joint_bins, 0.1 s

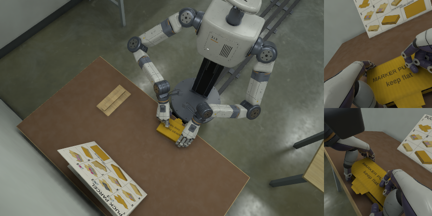R joints 41 42 -58 112 42 -56 50, 520 -72 33, -6 34 -94, 96 29 4, 28, tips 16 17 107, 16 76 109, 6 43 74, -10 40 66, -21 39 60. L joints 32 18 -47 105 10 -80 55, 562 30 21, 7 -18 -98, -100 -3 -7, 96, tips 13 5 124, 23 -114 119, 5 -114 122, -13 -105 122, -28 -106 101. Torso joints 717. Base. Camera 1004 29 1360, -37 -12 -92, -46 88 7

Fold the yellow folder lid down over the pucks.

128 128 128 127 128 129 128 71 128 128 128 128 128 128 128 128 128 128 128 128 128 128 128 128 128 128 128 128 128 128 255 128 128 128 128 128 128 128 128 128 128 128 128 128 131 129 128 128 128 128
